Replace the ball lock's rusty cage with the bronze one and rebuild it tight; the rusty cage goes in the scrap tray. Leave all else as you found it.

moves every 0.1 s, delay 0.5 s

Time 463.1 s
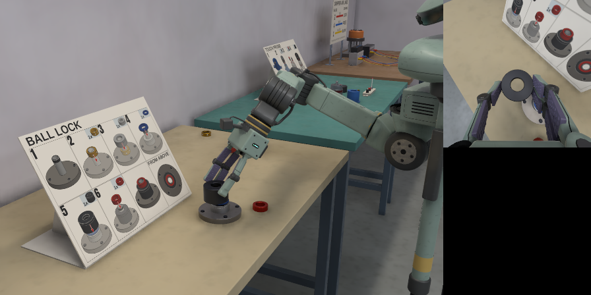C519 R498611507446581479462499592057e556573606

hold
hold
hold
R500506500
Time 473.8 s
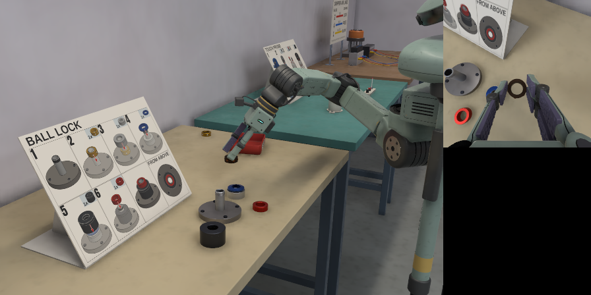C519 R507613575442581496494501600036e597583644

R509503552500506500500
R509503552501507500500
R510503552501507500500
R509502552500507500500
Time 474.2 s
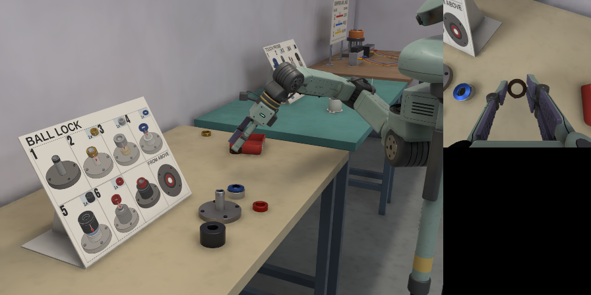C519 R511614597442581502504500600036e613589649

R509502552500507499500
R509502552500506500500
R509503552501506500500
R509505548501506500500
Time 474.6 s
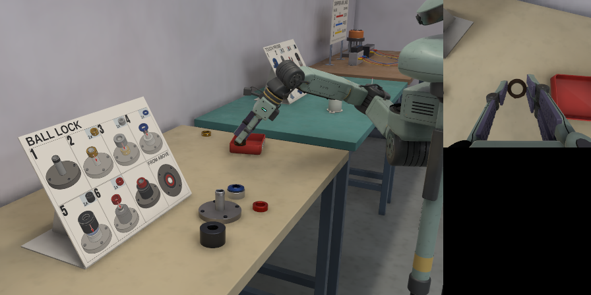C519 R515615620442581508513500599036e626595652

R508508542500506500500
R505511529500504500500
R502512515501502500500
R501508505
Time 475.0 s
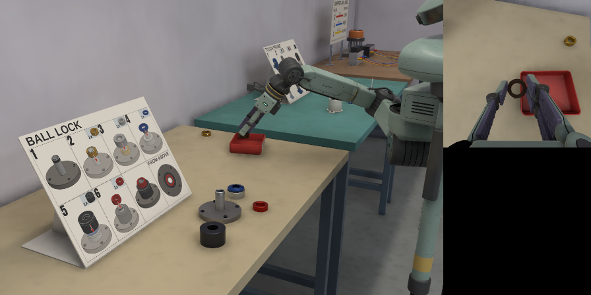C519 R519616642443581513522501597036e636598652

hold
hold
R500500500
R500501500
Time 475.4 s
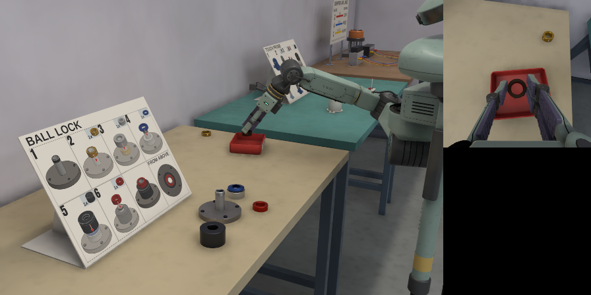C519 R522620658444581517529500596036e640602651

R500506501
R500512502
R500518503
R500520503
R500517502
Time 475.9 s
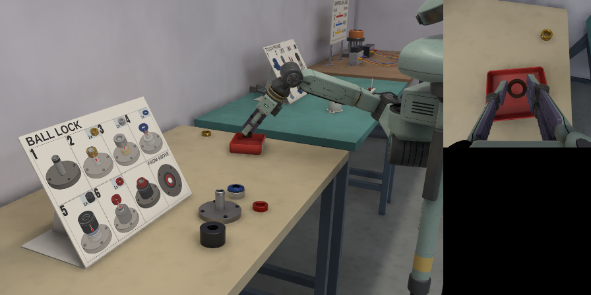C519 R522622659444581518530500596036e641602651

R500511501
R500505500
hold
hold
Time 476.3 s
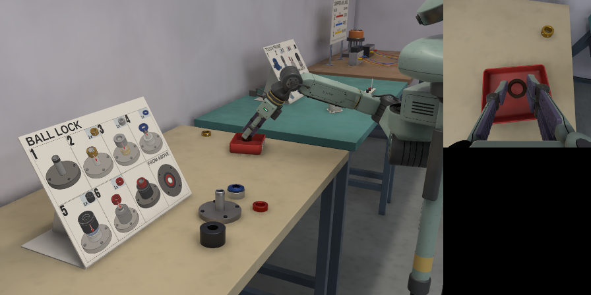C519 R522626659445581518530500596036e642605651

R500500500500500500515
R500500500500500500510
hold
hold
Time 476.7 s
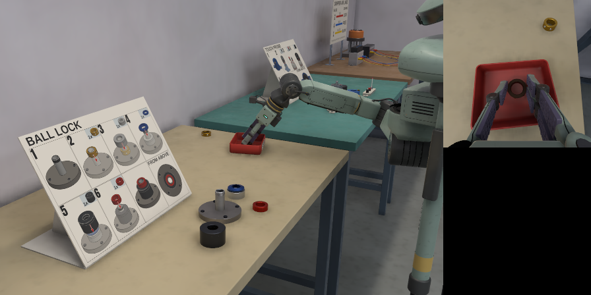C519 R522632660444581518530500596036e643608651

hold
hold
R500496500
R499488500
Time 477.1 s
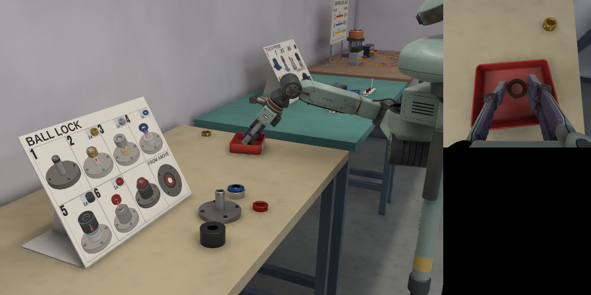C519 R522632660444581518530500596044e643608651

R494480504500502500510
R486475513500505500500
R476479523500508501500
R467489531500511501500
R463499534501513501500e459495501
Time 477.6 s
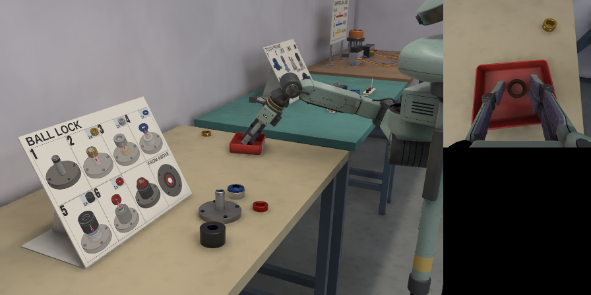C519 R522630660444581518530500596046e643608651

R462500535501513501500e457496499
R461501536501514502500e458492496
R462500536502514502500e456492494
R463500534502513502500
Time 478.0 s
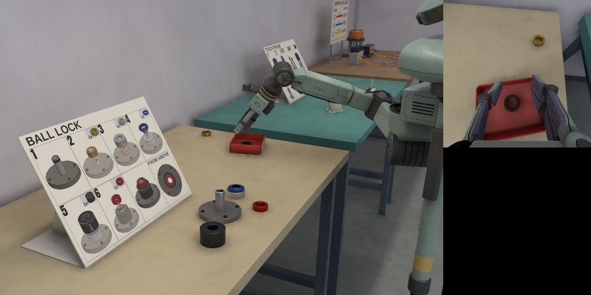C519 R514622667445581522537500593056e635601652

R464501533502512502500
R473506526502510501500
R484512516501506501500
R493514508501503501500
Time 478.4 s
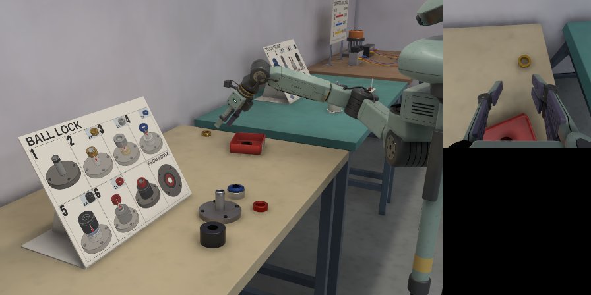C519 R498622682450580532555500584056e617598651

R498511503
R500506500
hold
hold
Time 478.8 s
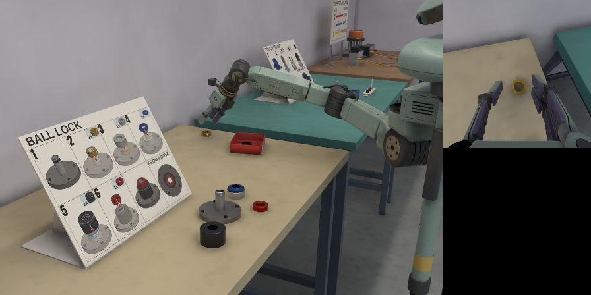C519 R485623694455579540567500574056e599596647

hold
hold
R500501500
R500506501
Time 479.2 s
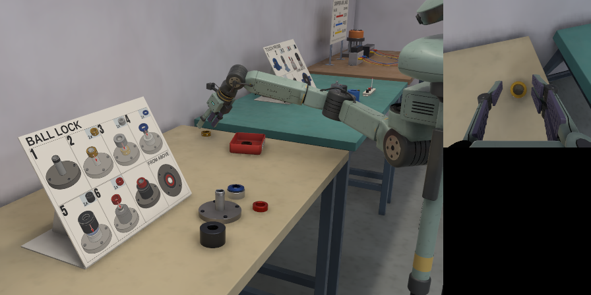C519 R484627695455579542568500573056e597598647

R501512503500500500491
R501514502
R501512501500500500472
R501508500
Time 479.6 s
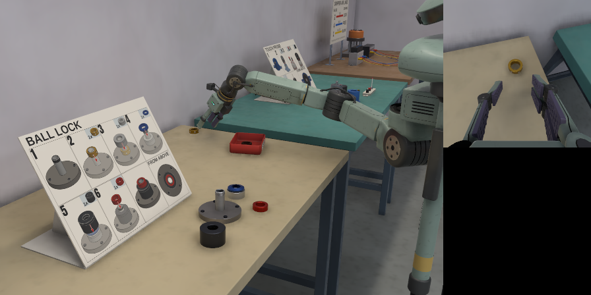C519 R484627695455579542568500573056e597598647

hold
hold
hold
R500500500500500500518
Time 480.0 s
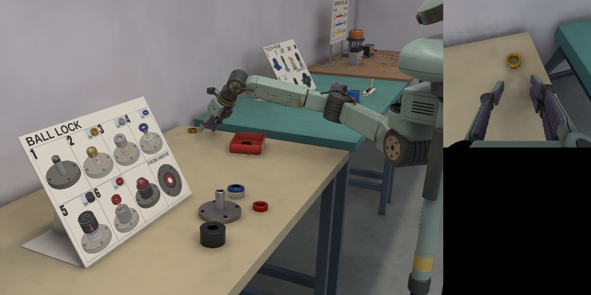C519 R484631696455579542568500573047e598600647

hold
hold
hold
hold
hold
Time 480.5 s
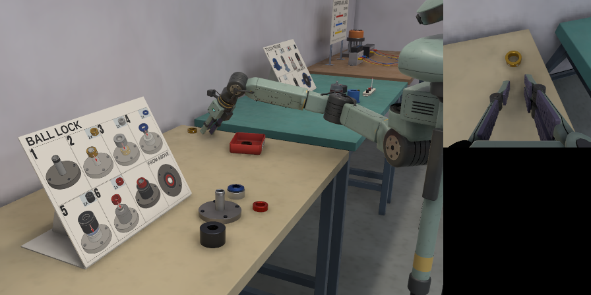C519 R485633696455579542568500573028e598601647

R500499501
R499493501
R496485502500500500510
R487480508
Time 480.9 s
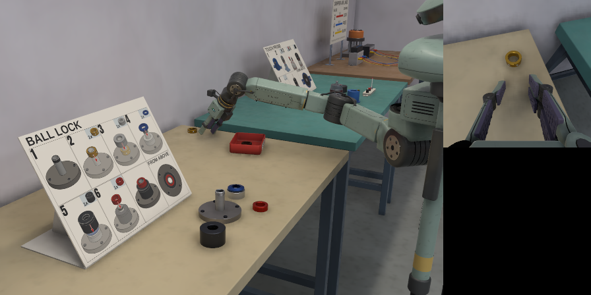C519 R485633696455579542568500573046e598601647

R477479515
R472484519
R471489519
R478497515501500500500
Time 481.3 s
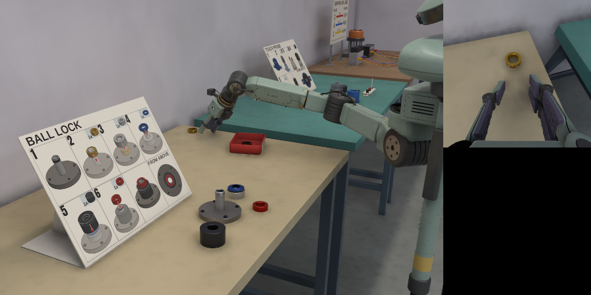C519 R484631696455579542568500573046e598601647

R488507508
R496510505
R499508502
R499504500
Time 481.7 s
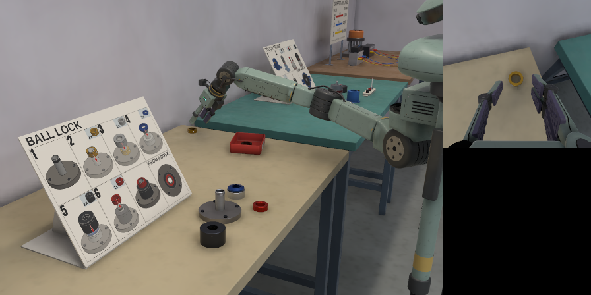C519 R475624703455579541568501574056e585595641

R499502500
R500501500
hold
hold
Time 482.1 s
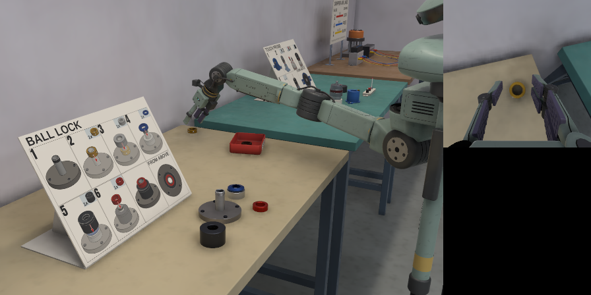C519 R470626706455579541568500574056e573594633

R500505501
R500511501500500500492
R500514501
R501513500500500500473
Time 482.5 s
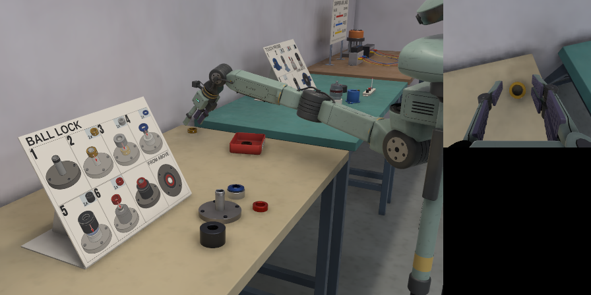C519 R470627706455579542568500574056e574595634

R501509500
R500505500
hold
hold
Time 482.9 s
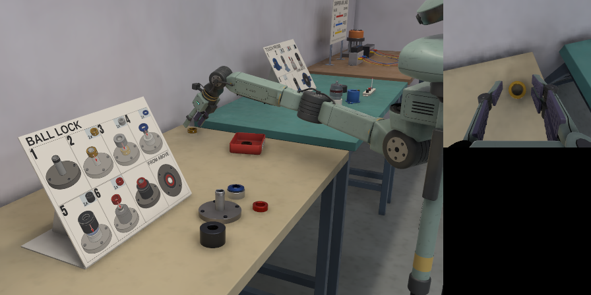C519 R470630706455579542568500574054e574596634

hold
R499506500500500500497
hold
hold
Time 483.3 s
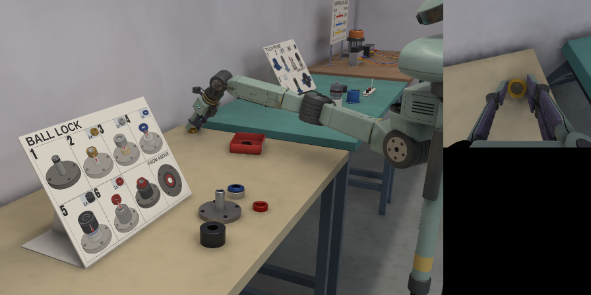C519 R470632706455579542568500574036e575598635

R499505500499500499518
hold
hold
hold
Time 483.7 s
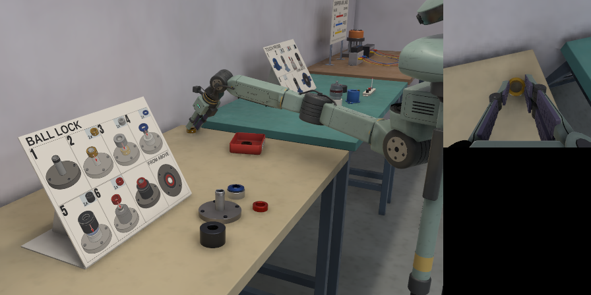C519 R471632706454578542568500573028e576598636

hold
hold
hold
R500498500
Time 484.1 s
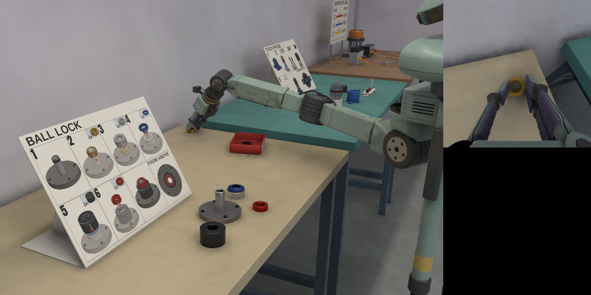C519 R471632706454578542568500573037e575598635

R500491500500499499510
R498481500
R497473500500500500500
R498482501
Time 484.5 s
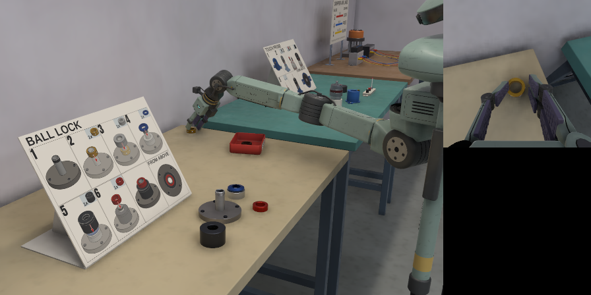C519 R470632706454579542568500573044e575598635

R498499501
R499509501
R499508500
R500503500
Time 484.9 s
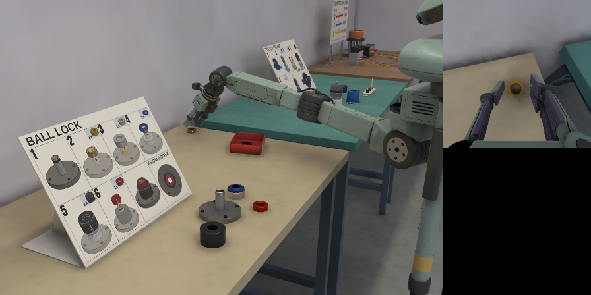C519 R470627706455579541567500574054e574596634

hold
hold
hold
R500507499
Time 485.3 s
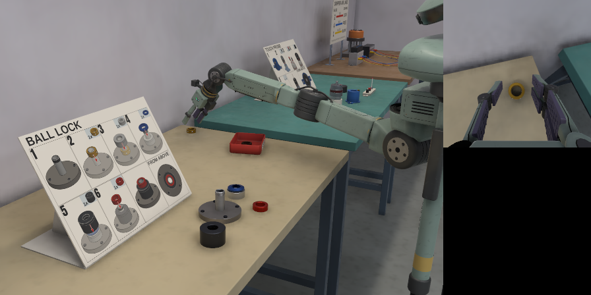C519 R469626707455579541568500574057e571594631

R500513499500500500491
R500515499
R500512500500500500473
R500508500
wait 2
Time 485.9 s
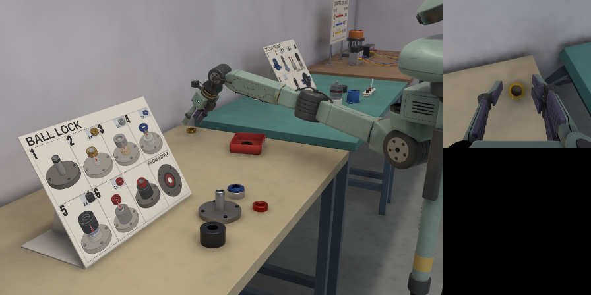C519 R469627706455579542568500574057e572595632

R500493500
R500482500
R500466498
R501456495500499500500
